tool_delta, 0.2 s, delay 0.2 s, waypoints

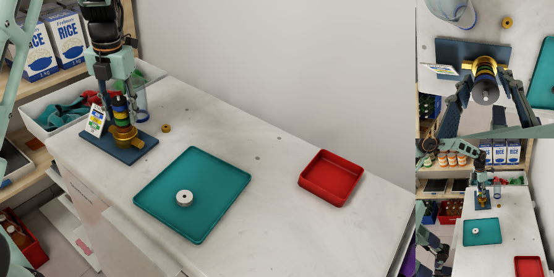R -216 492 654, 1 100 -1, 97 -1 -22, 54. Base. Camera 605, 2 66 75, 100 -3 0

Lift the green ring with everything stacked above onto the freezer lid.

R500500502500500499472 B500500500
